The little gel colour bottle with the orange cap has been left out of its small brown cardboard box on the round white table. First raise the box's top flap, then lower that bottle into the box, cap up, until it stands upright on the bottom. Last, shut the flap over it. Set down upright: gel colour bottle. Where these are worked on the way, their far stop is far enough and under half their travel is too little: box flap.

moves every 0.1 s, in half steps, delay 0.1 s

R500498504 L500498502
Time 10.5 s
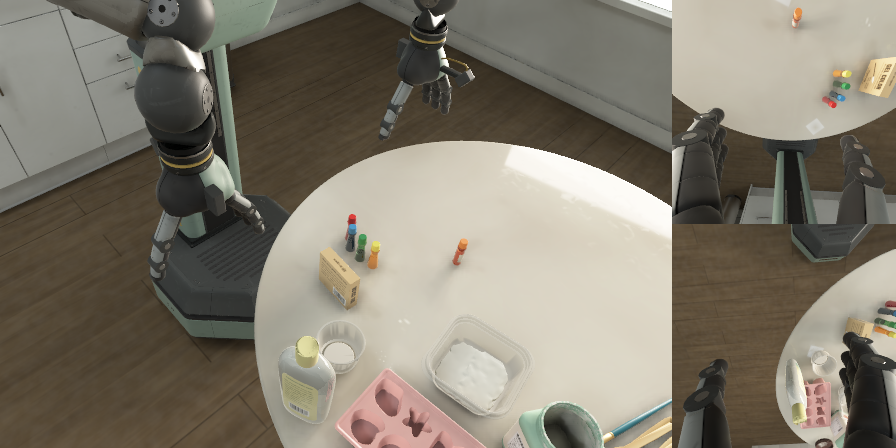C548 R458631364499600501572500569126t500425645i523574647m500574647r477574647e395544400 L541634447500600501427501431126t500576645i523426647m500426647r477426647e546544520

Ri500503499r500503499
Ri500511495r500511495
Ri500520489r500520489 L498500504
Ri500519489r500519489
Ri500516489r500516489
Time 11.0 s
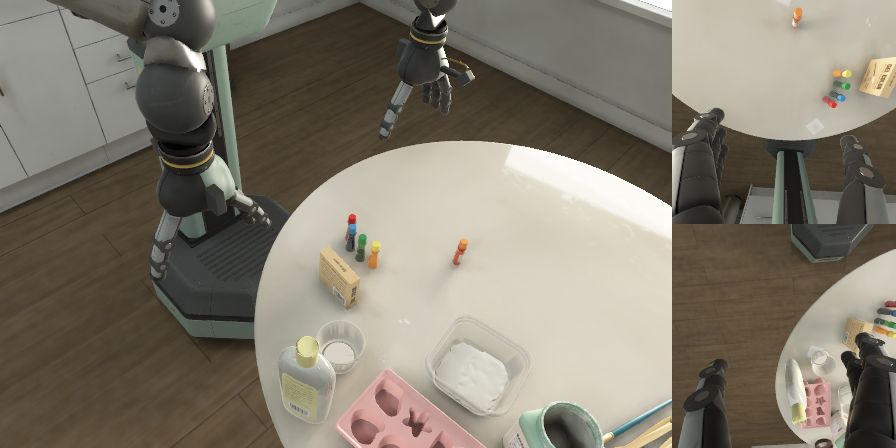C548 R458631364499600501572500569126t500425645i523591638m500574647r477591638e395544400 L541634447500600501427501431126t500576645i523426647m500426647r477426647e546544520

Ri500511491r500511491
Ri500507494r500507494
hold
hold
Li500498499r500498499
Li500490495r500490495
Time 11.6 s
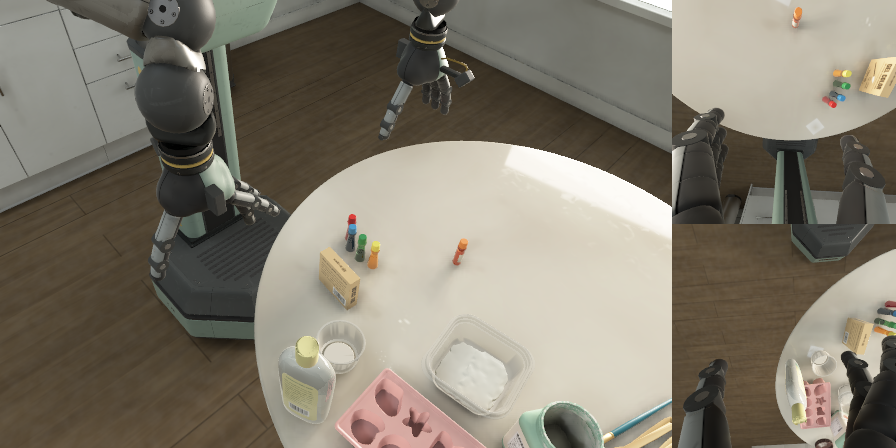C548 R458631364499600501572500569126t500424645i523602629m500574647r477602629e395544400 L541634447500600501427501431126t500576645i523426646m500426647r477426646e546544520

Li500486493r500486493
Li500481489r500481489
Li500485491r500485491
Li500488492r500488492
Li500491493r500491493
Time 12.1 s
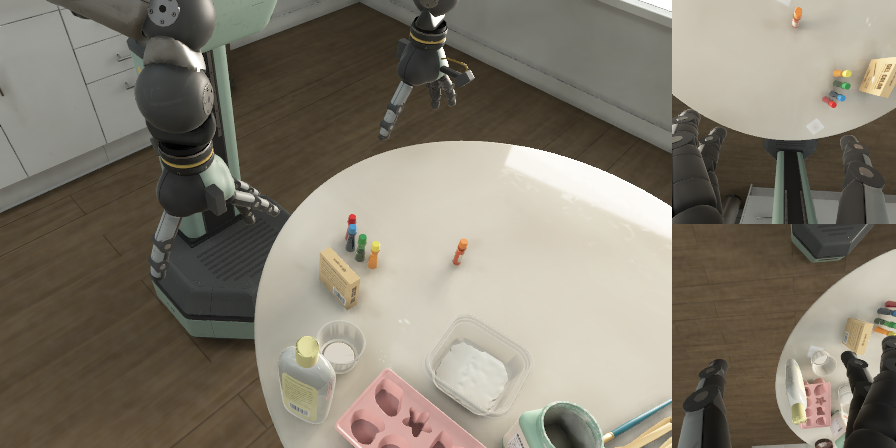C548 R458631364499600501572500569126t500424645i523602629m500574647r477602629e395544400 L541634447500600501427501431126t500576645i523403634m500426647r477403634e546544520

hold
hold
R498498502
R496496500
R492492497498502498500
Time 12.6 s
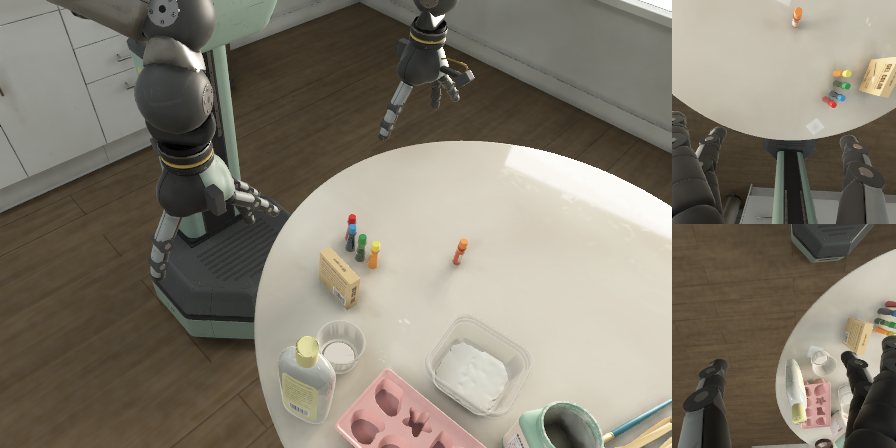C548 R458630363500600501572500569126t500424645i523602629m500574647r477602629e395544400 L541634447500600501427501431126t500576645i523398629m500426647r477398629e546544520

R485490494498506498500
R479488490498508498500
R472484485498508498500e487492506
R468482484498510498500e483490508
R464480482496512496500e475492507
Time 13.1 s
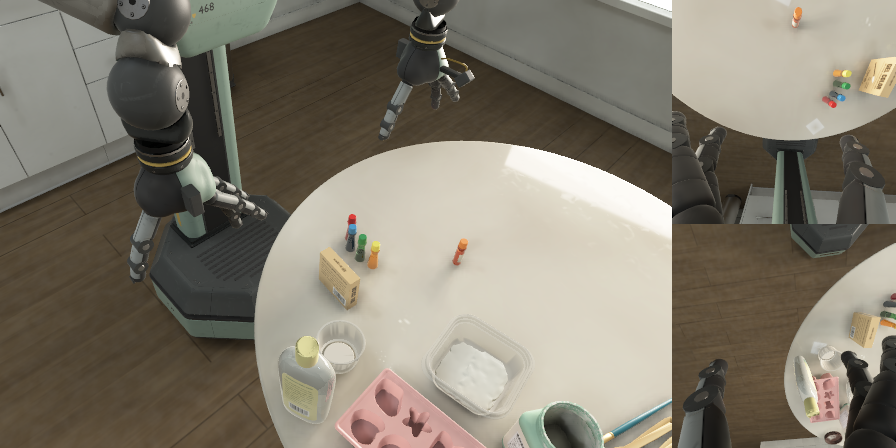C548 R452627360501600499577500564126t500424645i523602629m500574647r477602629e389543401 L541634447500600501427501431126t500576645i523398629m500426647r477398629e546544520

R457480481496512496500e469494508
R451480480497514494500e465496508
R445480480497516494500e461498511
R441480481497518494500e457498513
R440482483497518492500e453500514
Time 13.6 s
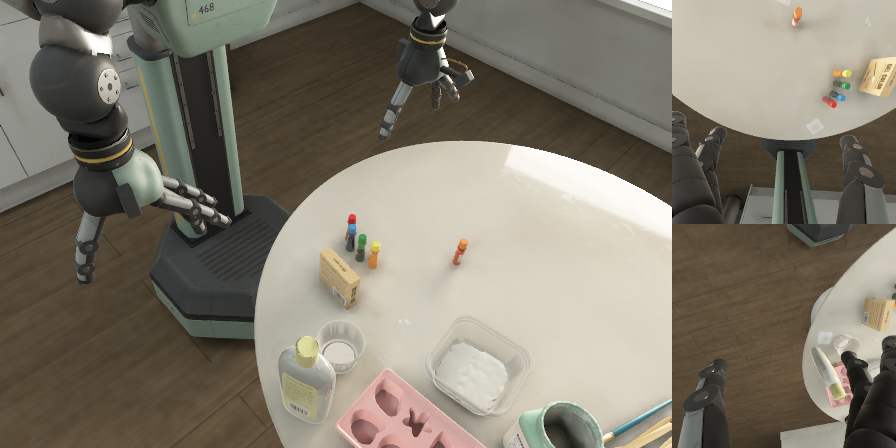C548 R437622353507600495586496550126t500424645i523602629m500574647r477602629e376542404 L541634447500600501427501431126t500576645i523398629m500426647r477398629e546544520

R438484485499518492500e451502514
R438488487501520490500e449508514 L500498504
R436494489501522490500e445514514
R437500493503520490500e445518514
R441506499503518488500e445522514
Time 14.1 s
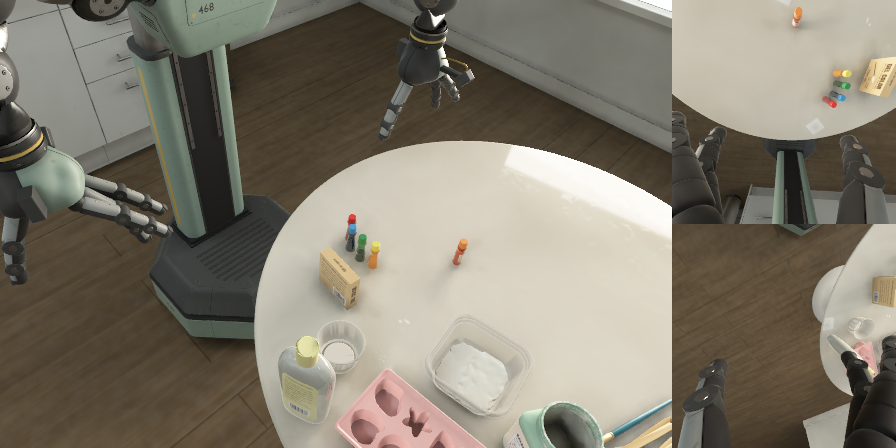C548 R421621349516599495593487535126t500424645i523602629m500574647r477602629e360545408 L541634447500600501427501431126t500576645i523398629m500426647r477398629e546544520

R448512502504520485500e446528516
R454518505506520485500e449534514
R461524511508516485500e453540512
R472530515510514483500e455548509
R482536518510514481500e459554507
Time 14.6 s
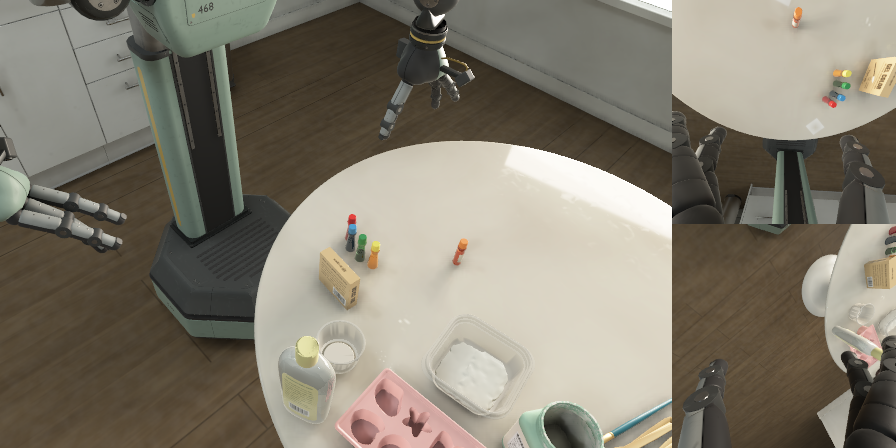C548 R410628351532595499594468516126t500424645i523602629m500574647r477602629e344556413 L541634447500600501427501431126t500576645i523398629m500426647r477398629e546544520

R494540521512512480500e464556504
R509540523512508480500e474560499
R523542525512506480500e481562496
R535540526512504480500e487564493
R545538527510500481500e497568488
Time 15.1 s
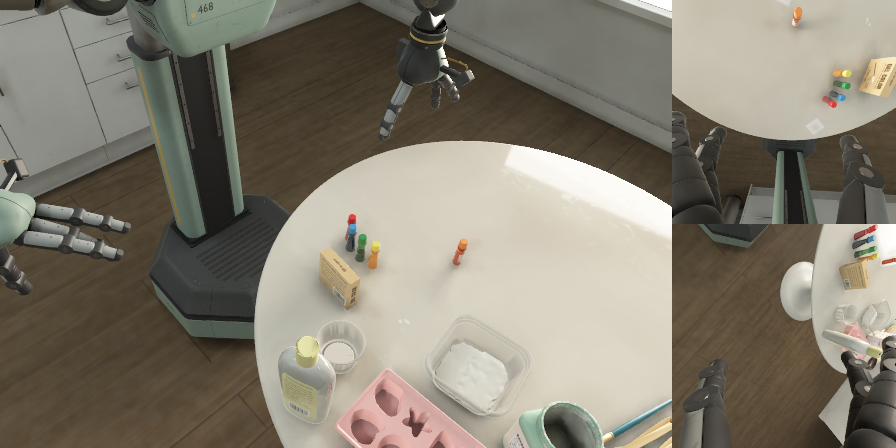C548 R416640357549587507587450506126t500424645i523602629m500574647r477602629e336573413 L541634447500600501427501431126t500576645i523398629m500426647r477398629e546544520

R557532525508498483500e504566483
R567528524506494483500e514564478
R575522523502492484500e521566475
R583514520500490484500e527564475
R587510520498490486500e535554472
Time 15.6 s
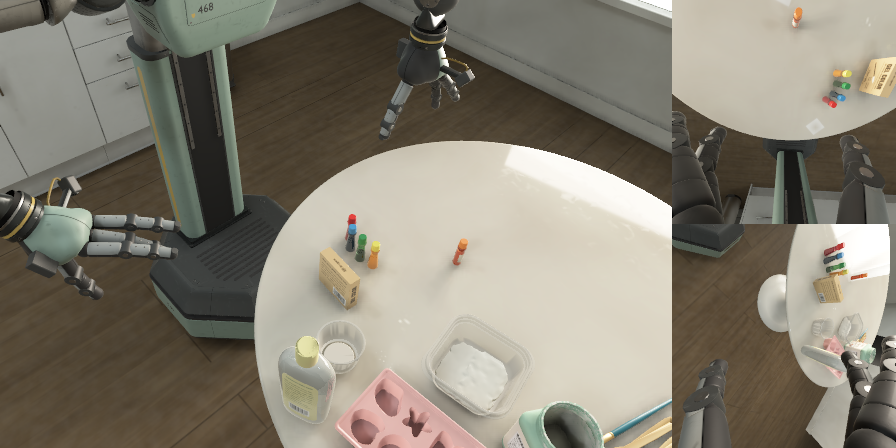C548 R435646362560579514578438508126t500424645i523602629m500574647r477602629e340590408 L541634447500600501427501431126t500576645i523398629m500426647r477398629e546544520

R593502521497488488500e545544469
R598500527495486491500e552536464
R602498532495486493500e558526463
R603498538496486496500e564520464
R602498544496486498500e570516464
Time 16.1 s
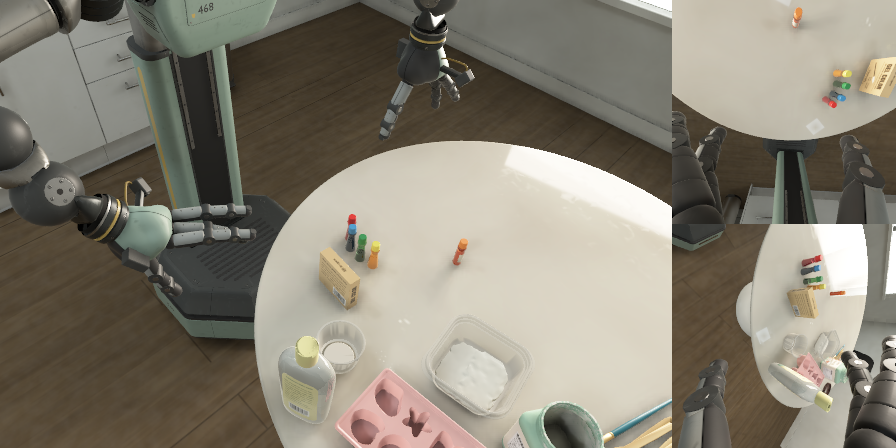C548 R462647370564575519572433521126t500424645i523602629m500574647r477602629e355599398 L541634447500600501427501431126t500576645i523398629m500426647r477398629e546544520

R596498549496488502500e574508465
R593498556495488507500e579496467
R587496556491488509500e579486471
R581496553489488509500e580480475
R573494552487490510500e576472479
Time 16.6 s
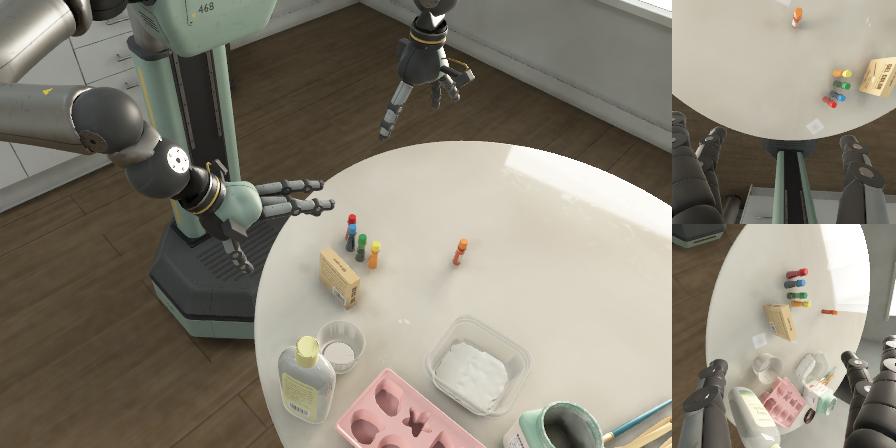C548 R487647383556580521572440534126t500424645i523602629m500574647r477602629e375597390 L541634447500600501427501431126t500576645i523398629m500426647r477398629e546544520

R562494549485492512500e576462481
R553492542483492512500e573462487
R546490535481492512500e572458492
R540490530479494512500e566448496
R535488524479496511500e561446501
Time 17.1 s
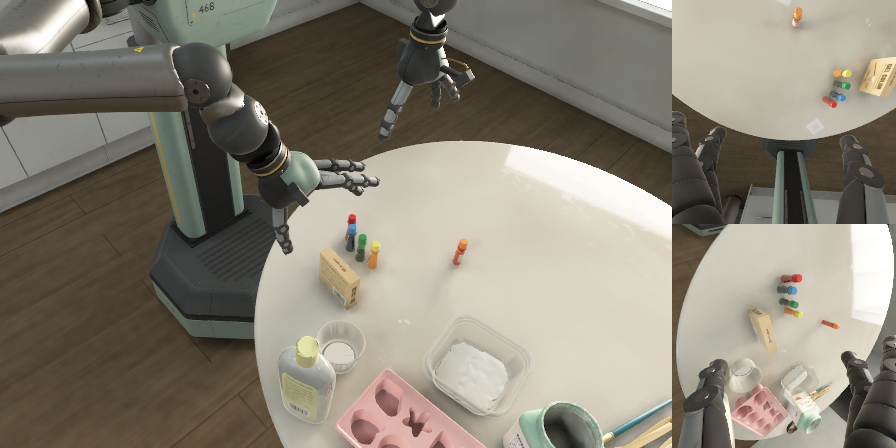C548 R502645394545589509576457549126t500424645i523602629m500574647r477602629e394585387 L541634447500600501427501431126t500576645i523398629m500426647r477398629e546544520

R528488517479496509500e557452505
R521488512477496509500e551450508
R517488506477498509500e548452511
R514484502479500509500e546454513
R510484499481500506500e538458514
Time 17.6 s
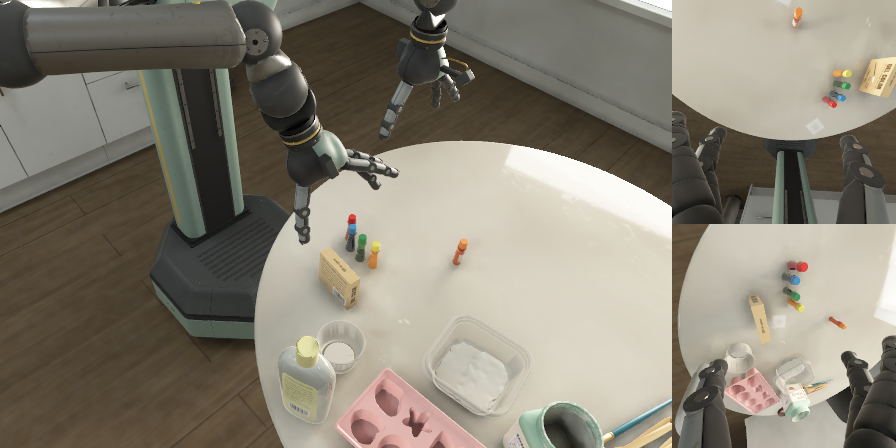C548 R507642395537592491578475558126t500424645i523602629m500574647r477602629e407571390 L541634447500600501427501431126t500576645i523398629m500426647r477398629e546544520

R507484495481500506500e532458514
R505486493483500506500e528462515
R503484494484502504500e522468514
R501486494484502504500e522472514
R501488494486500504500e520476512
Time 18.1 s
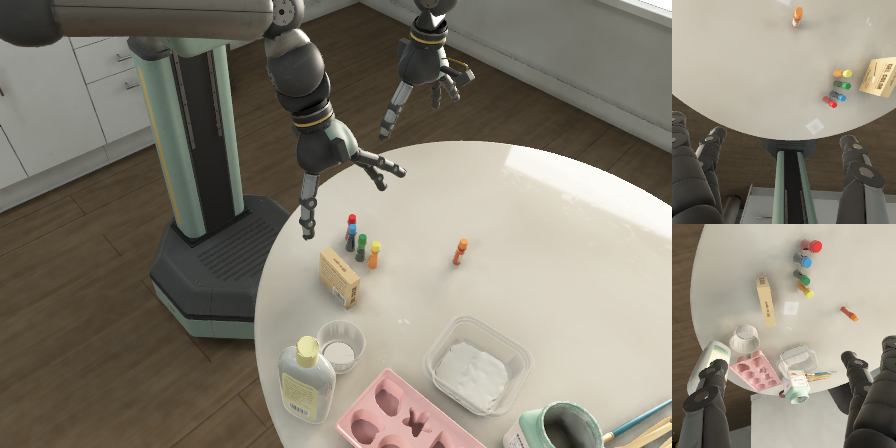C548 R508639392533592477579486560126t500424645i523602629m500574647r477602629e413561394 L541634447500600501427501431126t500576645i523398629m500426647r477398629e546544520

R501488494490500501500e515482510
R500490496492502501500e509486507
R498494498
R500494500498500500500
hold
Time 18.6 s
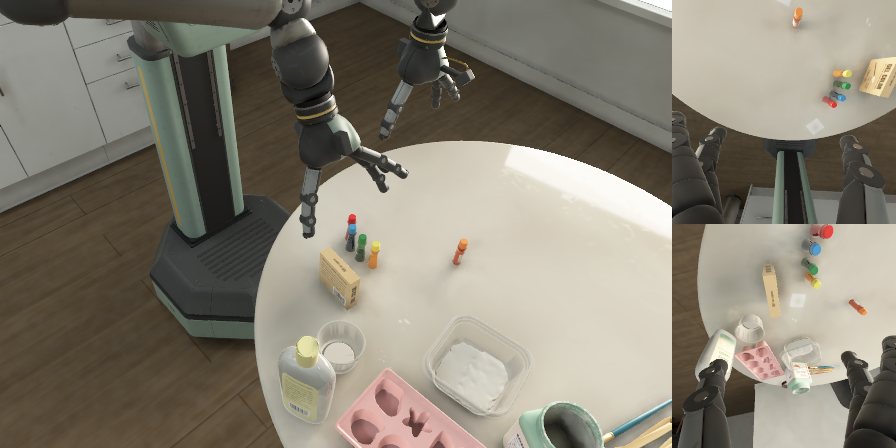C548 R508637390532590472579491560126t500424645i523602629m500574647r477602629e415557395 L541634447500600501427501431126t500576645i523398629m500426647r477398629e546544520

hold
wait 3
R496498504
hold
hold
L500500500500498500500
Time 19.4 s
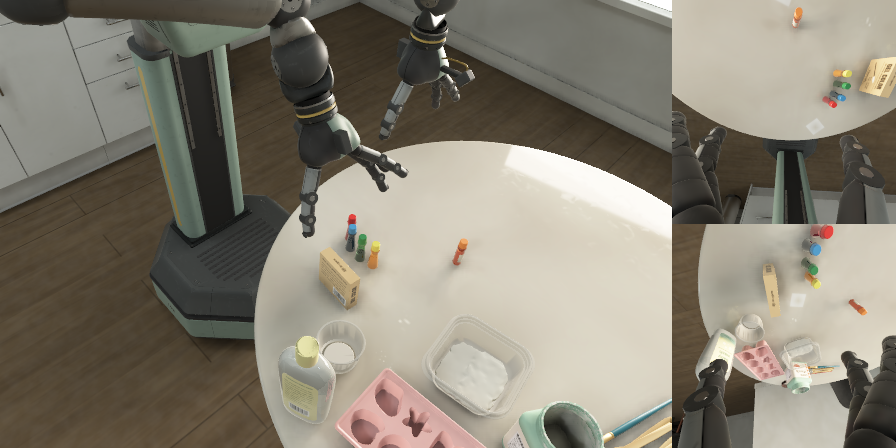C548 R508637391532590472579491560126t500424645i523602629m500574647r477602629e415557395 L541634447500600501428501431126t500576645i523398629m500426647r477398629e546544520

R498502502t500504500m500496500 L505502495500492502500t500496500m500504500
R498506502t500507500m500493500 L511504489498484504500t500493500m500508500
R500512502t500510500m500491500 L516508482499476506500t500490500m500510500
R500516502t500510500m500490500 L520512478499468508500t500490500m500510500
R498518502t500509500m500490500 L521514475499466510500t500491500m500510500
